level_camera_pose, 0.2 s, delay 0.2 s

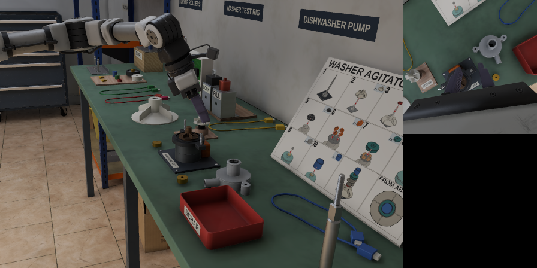R 17 301 932, 45 89 4, 8 1 -100, 37. Camera 448, 1 35 94, 100 -4 0
R504575483545589504508501400037

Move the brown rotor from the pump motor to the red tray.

R492577495545589506514500401037
